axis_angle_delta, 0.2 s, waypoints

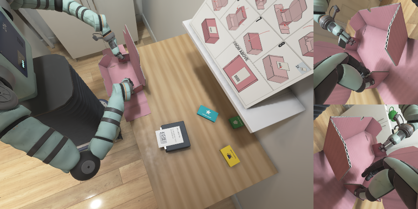R 442 -127 789, 37 0 -93, 0 100 0, 30, tips 12 17 104, 17 60 105, 3 61 105. L 452 93 791, 37 0 -93, 0 100 0, 0, tips 14 -31 103, 18 -40 104, 4 -43 104. Base. Camera 418 -537 1506, 15 36 -92, 93 -36 1

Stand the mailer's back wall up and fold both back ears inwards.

right position: 0.0 0.0 0.6; gripper: 3.0; thumb: 0.0 0.0 0.0; index: 0.0 0.0 0.0; middle: 0.0 0.0 0.0
left position: 0.0 0.0 -0.1; rotation: 0.30 0.85 0.42 0.1; thumb: 0.5 -2.1 -0.9; index: -0.2 1.8 -1.1; middle: 0.0 0.3 -0.2
base: 0.0 0.0 0.0
